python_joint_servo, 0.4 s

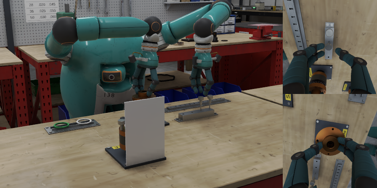R joints 126 42 -78 100 -76 98 73, 445 -25 980, 3 -15 -99, -98 -21 0, 35, tips 0 -25 145, 12 27 146, -12 26 146. L joints 136 70 -104 104 -67 78 54, 497 192 966, 0 0 -100, 100 -1 0, 27, tips 0 23 145, 12 -22 147, -12 -22 147. Torso joints 405. Base. Camera 1627 -632 1320, -86 43 -26, 45 89 -2
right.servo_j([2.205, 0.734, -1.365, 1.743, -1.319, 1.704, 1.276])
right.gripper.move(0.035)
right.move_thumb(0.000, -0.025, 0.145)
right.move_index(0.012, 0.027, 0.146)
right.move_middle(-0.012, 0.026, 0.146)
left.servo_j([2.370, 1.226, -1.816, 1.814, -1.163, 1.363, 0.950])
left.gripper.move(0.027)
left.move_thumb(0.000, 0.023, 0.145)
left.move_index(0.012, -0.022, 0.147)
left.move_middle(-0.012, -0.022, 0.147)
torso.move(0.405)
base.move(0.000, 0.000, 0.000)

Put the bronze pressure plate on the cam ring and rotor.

right.servo_j([2.197, 0.734, -1.368, 1.749, -1.327, 1.698, 1.279])
right.gripper.move(0.020)
right.move_thumb(0.000, -0.001, 0.135)
right.move_index(0.012, 0.006, 0.139)
right.move_middle(-0.012, 0.007, 0.140)
left.servo_j([2.370, 1.227, -1.816, 1.815, -1.164, 1.362, 0.951])
